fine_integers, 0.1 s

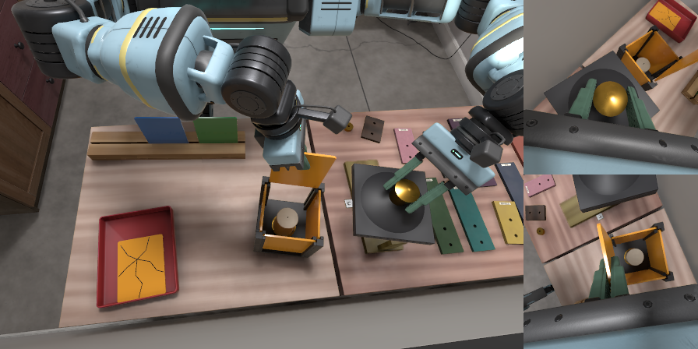R 541 128 1025, 8 42 -90, 98 -18 0, 3. L 610 298 1012, 35 -56 -75, -84 -54 1, 42. Base. Camera 765 15 1474, -41 8 -91, 7 100 5
54150,12849,102463,-21685,-18031,-4940,350,60992,29792,101233,23233,-12736,8803,4224,0,0,0

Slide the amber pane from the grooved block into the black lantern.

53950,12848,101962,-21679,-18031,-4945,0,60959,29795,101311,23227,-12731,8811,3232,-2,-3,0
